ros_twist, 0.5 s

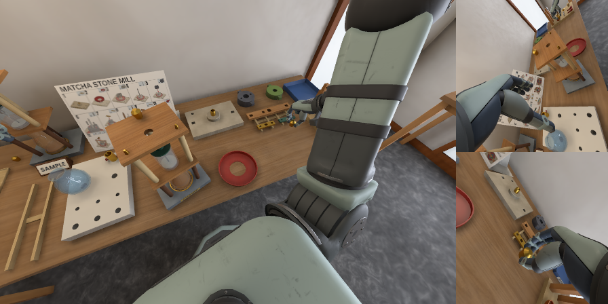R 339 -477 189, 1 0 -100, 100 1 1, 16, tips 13 23 105, 20 52 106, 5 53 105, -8 36 47. L 441 251 420, 0 0 -100, -48 88 0, 79, tips 12 7 104, 18 -85 105, 4 -85 106, -10 -85 103. Base. Head -32 57. Camera 113 -37 630, 46 -28 -84, -52 -85 0

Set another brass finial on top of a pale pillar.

right_twist: {linear: {x: 0.040, y: 0.153, z: 0.120}, angular: {x: 0.00, y: -0.01, z: 0.69}}
right_gripper: {position: 0.002}
right_thumb: {thumb_x: 0.000, thumb_y: 0.000, thumb_z: 0.000}
right_index: {index_x: 0.000, index_y: 0.000, index_z: 0.000}
right_middle: {middle_x: 0.000, middle_y: 0.000, middle_z: 0.000}
right_ring: {ring_x: 0.000, ring_y: 0.000, ring_z: 0.000}
left_twist: {linear: {x: 0.000, y: 0.002, z: 0.000}, angular: {x: 0.00, y: 0.00, z: 0.00}}
left_gripper: {position: 0.080}
left_thumb: {thumb_x: 0.000, thumb_y: 0.000, thumb_z: 0.000}
left_index: {index_x: 0.000, index_y: 0.000, index_z: 0.000}
left_middle: {middle_x: 0.000, middle_y: 0.000, middle_z: 0.000}
left_ring: {ring_x: 0.000, ring_y: 0.000, ring_z: 0.000}
cmd_vel: {linear: {x: 0.000, y: 0.000}, angular: {z: 0.000}}
head: {pan: 0.00, tilt: 0.00}
